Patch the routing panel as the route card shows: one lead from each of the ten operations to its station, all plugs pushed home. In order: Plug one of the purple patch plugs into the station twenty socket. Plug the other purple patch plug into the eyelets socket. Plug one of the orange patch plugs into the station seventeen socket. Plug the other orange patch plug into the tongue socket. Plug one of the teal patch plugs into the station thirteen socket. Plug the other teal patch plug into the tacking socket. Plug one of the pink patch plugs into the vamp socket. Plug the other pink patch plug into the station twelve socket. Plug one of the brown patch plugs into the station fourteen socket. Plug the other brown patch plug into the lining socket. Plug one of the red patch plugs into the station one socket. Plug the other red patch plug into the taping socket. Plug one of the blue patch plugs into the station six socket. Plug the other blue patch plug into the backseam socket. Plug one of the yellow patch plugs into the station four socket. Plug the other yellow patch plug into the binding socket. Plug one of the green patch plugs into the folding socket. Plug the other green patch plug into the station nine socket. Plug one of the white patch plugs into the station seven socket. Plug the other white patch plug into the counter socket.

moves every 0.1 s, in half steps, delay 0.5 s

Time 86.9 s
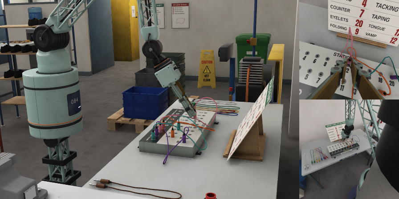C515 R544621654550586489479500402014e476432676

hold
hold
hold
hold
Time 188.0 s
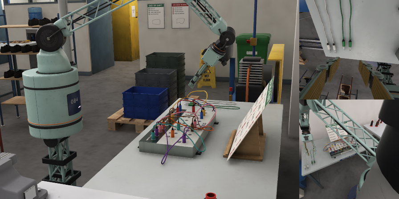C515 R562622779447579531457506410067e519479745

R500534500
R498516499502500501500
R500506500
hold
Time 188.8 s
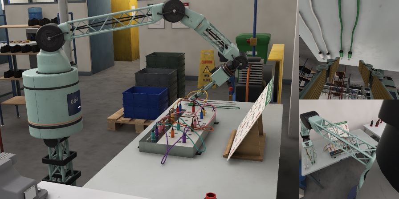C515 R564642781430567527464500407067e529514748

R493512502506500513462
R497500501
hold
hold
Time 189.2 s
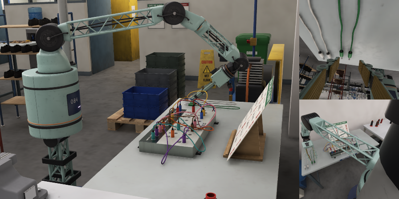C515 R563644782426561528464500407059e531525748

hold
R497510501500500504500
R490526503502500511500
R490534503504500512500
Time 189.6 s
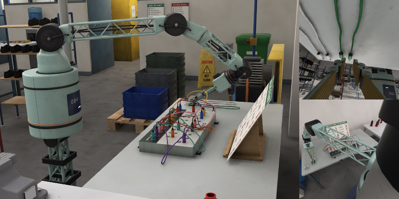C515 R563646782422556530464500407021e531532747

R493524502
R497510501
hold
hold
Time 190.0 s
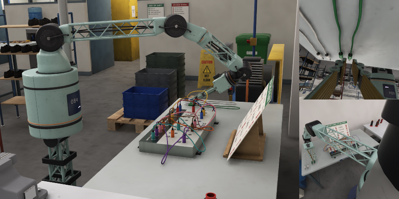C515 R562647782421554530464500407021e531534747

R500502500500502500479
hold
hold
hold
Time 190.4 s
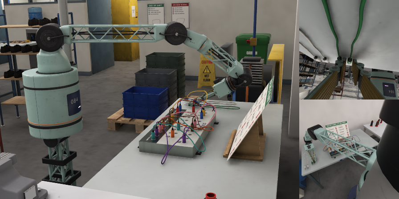C515 R561651782419550531465500406021e532544747

hold
hold
R498474499496500494500
R497446501492500486500
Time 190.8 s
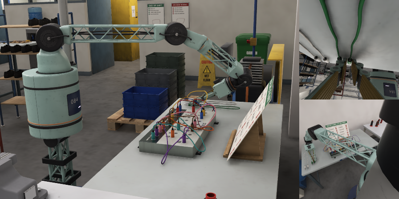C515 R561651782419550531464500407014e532544746

R497430501489500479500
R497432501488498476500
R496430500489498479500
R495428502490498477500
R496428500490498475500
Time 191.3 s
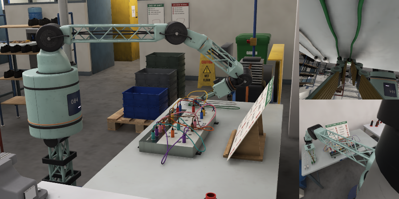C515 R561648782420551531463499407014e531534747

R494428500491496473500
R492428493491498473500
R488430482490500475500
R484434468491500473500
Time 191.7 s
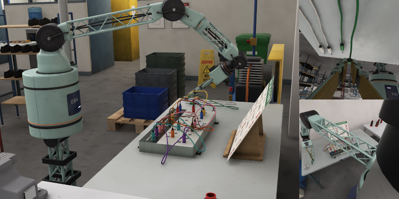C515 R560636783428564528463499407014e528509749

R480446452491502473500
R474456434491504473500
R471468418490506470500
R467478408489508468500
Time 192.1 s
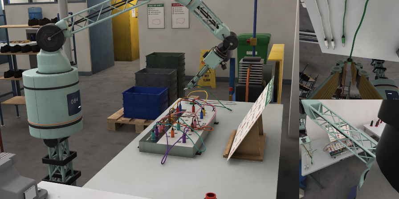C515 R558621782442578524463500407014e518479750

R463484402488508465500
R462486399486508465500
R461488401485508466500
R459490401483508466500
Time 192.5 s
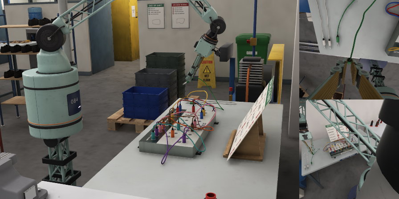C515 R553608770462590520460504408014e500445743

R459492401482508468500
R459492401482508468500
R460496403482510469500
R460500403482510469500
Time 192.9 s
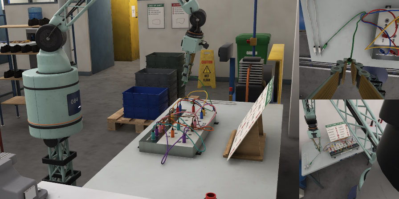C515 R546606752485598517456509411014e487429735

R459504405479510471500
R459514407478508472500
R454550403476506478500
R471566425475504482500
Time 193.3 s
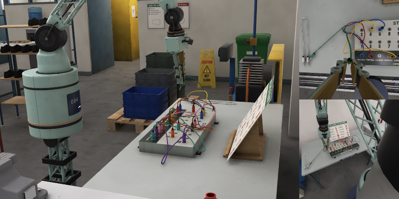C515 R537604730513599508453513413014e472416726

R480580456473500487500
R489582483475496493500
R496568500480496497500
R500552504
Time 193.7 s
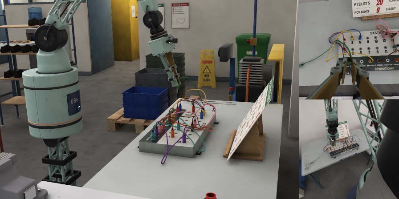C515 R528604710535594494450513414014e466412719

R501532503495500502500
hold
R501502503500500500500
R500502500
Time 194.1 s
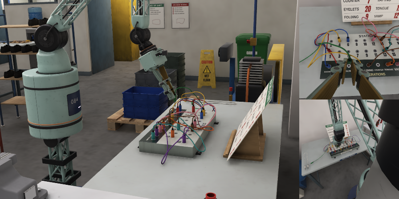C515 R523620700545587479453503412014e487431718

R500502500
hold
hold
R502514501
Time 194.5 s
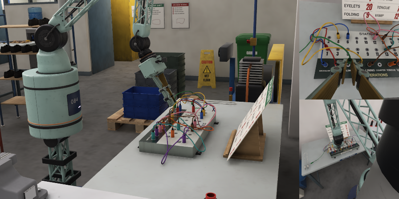C515 R524625700545586476453500412014e492435720

R504528501
R504530501
R499524502
R499520502
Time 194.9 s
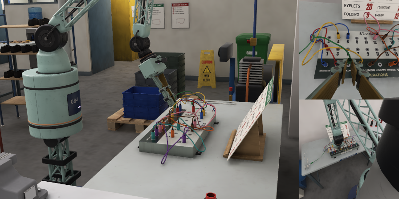C515 R523626700545586476453500412014e492435720

R500524500
R500524500
R502526501
R502524501
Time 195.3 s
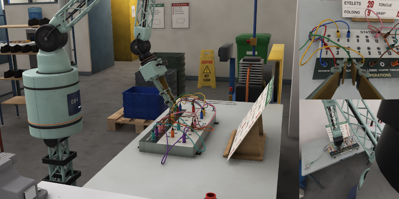C515 R524630700545586476453500412014e496440720

R502528501
R502526501
R502514501
R502506501
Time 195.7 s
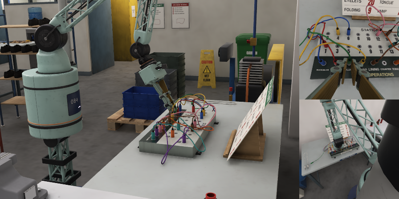C515 R524634700546585476453500412014e500445719

R502500501
R502498501
hold
hold
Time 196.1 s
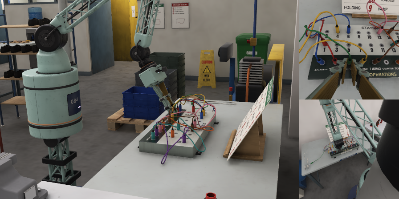C515 R524637700546585475453500412014e502449720

R502498501500500500510
R501498503500500500507
hold
hold
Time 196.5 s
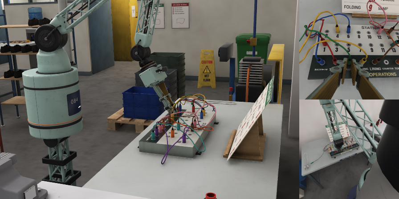C515 R524637700545586476453500412014e502448719

R496486500502500501500
R487464506504504501500
R482440508507510503500
R488424508513518505500
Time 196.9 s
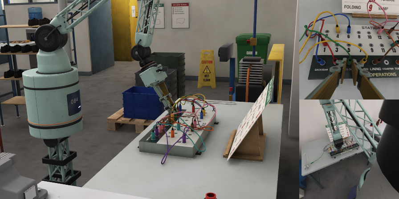C515 R524637700545586476453500412021e502447720

R495416507517524506500
R504410517521524506500
R518416532523524507500
R531442559526520510500
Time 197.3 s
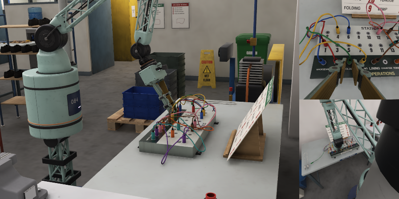C515 R522632701544587476451501413021e495439720

R542472585529514513540
R547494595530512516540
R548502598531514519540
R550502598531512519540
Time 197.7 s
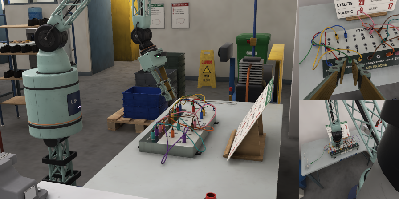C515 R521616703539590480439509422021e479422721

R559496602531510519532
R559492604533510519500
R556502601536510518500
R552508599536508518500
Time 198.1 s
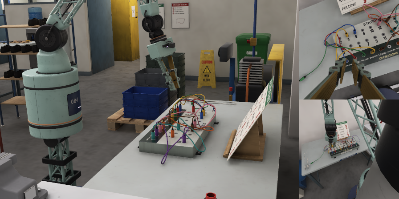C515 R529608719528596493428517433022e471415726

R547506600537508516500
R548508598537508516500
R548512598537506516500
R548512598535504516500
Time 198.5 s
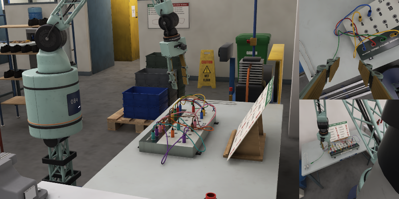C515 R539610740515598511419518445066e477420731

R547520595535504516500
R543536589534506517500
R538558575533506519500
R524578548531508520500
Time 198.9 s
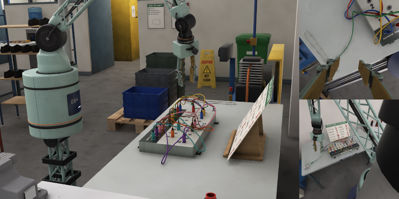C515 R549611761502595531412517455066e487430733

R515590523531512520500
R508586507527514519500
R504578500522512515500
R500558500515510510500
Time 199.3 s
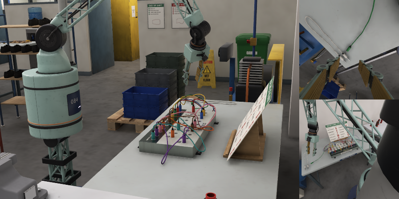C515 R560617783489585552408511461066e505452736

R501540498511508504500
R500520500
hold
hold
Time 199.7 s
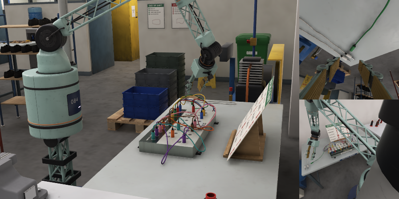C515 R563633787480573565405503468066e516471732

R500500500498500499500
hold
hold
R499504497506506502463
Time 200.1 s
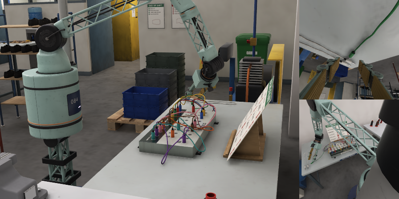C515 R563642787479567572404500472066e521483728

R496506499510512502500
R494508498515516501500
R491508496516520502500
R491512496518524503500
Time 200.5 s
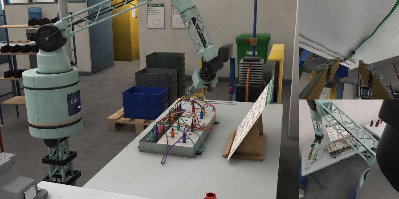C515 R563642787480567571404500472066e521483728

R491512496518524503500
R493510497515524501500
R493508497512520502500
R494506500508512501500
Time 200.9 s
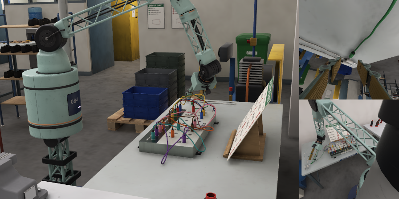C515 R562643787484563576402501479050e522485724

hold
hold
R500500500500500500492
R500500500
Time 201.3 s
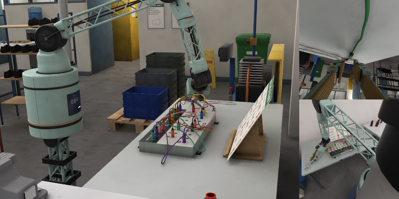C515 R560645786498553585400501497029e523489718

hold
hold
R500502500
R500516506
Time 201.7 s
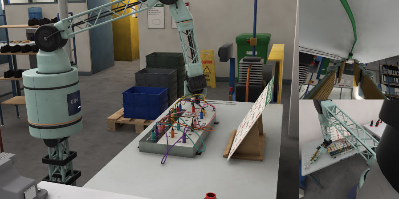C515 R560646786502550587400500503029e524491716

R499530513
R500528511
R500516504500500500500
hold
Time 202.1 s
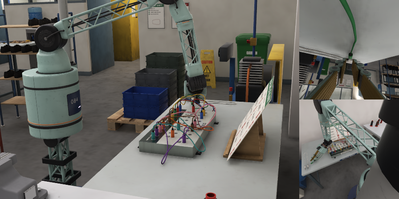C515 R560646786503550587400500503021e523491716

hold
R500502500498500499490
R500502500498500499490
R500502500500500500490
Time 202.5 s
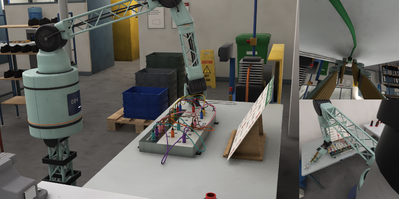C515 R559651788502550587400500502021e525496718

R502502501500500500493
R502502501500500500493
R502500501500500500493
hold
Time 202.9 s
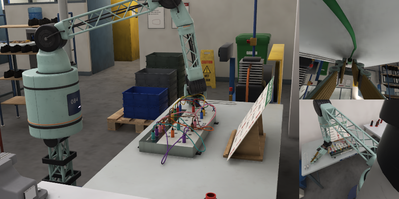C515 R559651788502550587400500502019e525496718

hold
hold
R502474501495496496500
R504444501488490491500
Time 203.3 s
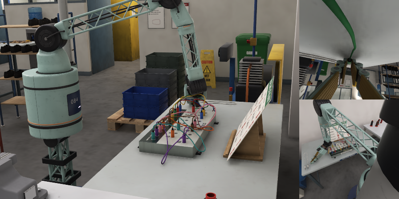C515 R559651788502550587400500502014e525496718

R503414503482484487500
R507398505477480482500
R505392504475478482500
R503392497474478479500
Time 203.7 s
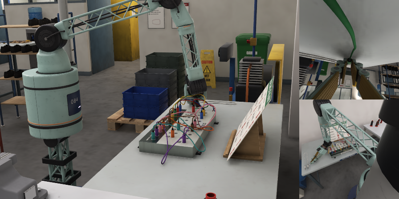C515 R560651788502550587400500502014e525496718

R497402473473480481500
R492412450472484483500
R485438421472488485500
R482464403469490486500
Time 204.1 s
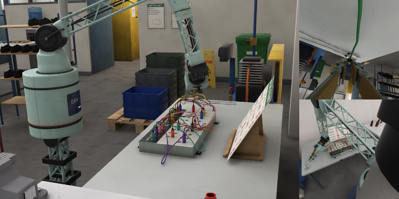C515 R561635789500559581401510493014e518476723

R479480393466490487500
R479484393465490486500
R476486394463490486500
R475488392460488487500
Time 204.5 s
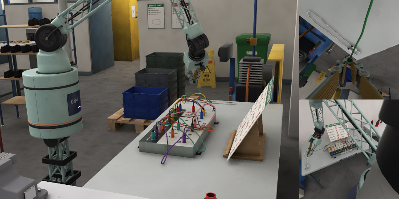C515 R560614783500573568405522477014e503449727

R474490394460488487500
R476490394460488487500
R474492394461488485500
R474492396461488485500
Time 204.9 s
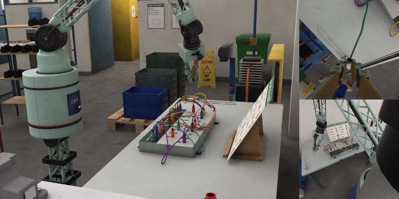C515 R555608759508587549411528464014e488431721

R473496393463488486500
R471496392463486486500
R471500392465486486500
R468502393465488486500
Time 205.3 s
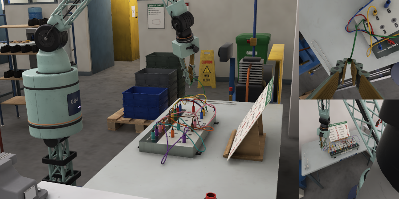C515 R550605735515595527418527450014e478421719

R465508390466486487500
R461512389467486485500
R460520386470488484500
R466522393471488487500
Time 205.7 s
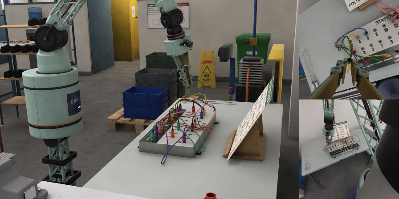C515 R544603712525597506427523436014e470415715

R473544408471488491500
R482570431474486496500
R492582460480484497500
R495576485485484499500
